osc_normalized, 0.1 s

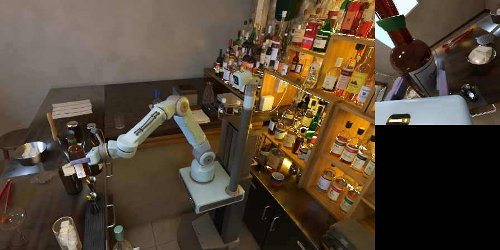R 703 168 1334, 97 -14 -18, -19 -93 -32, 51. Camera 548 964 1901, -31 -81 -50, -94 34 3

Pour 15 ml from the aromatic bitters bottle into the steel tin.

[0.000, 0.000, 0.000, 0.000, 0.000, 0.000, -0.19]
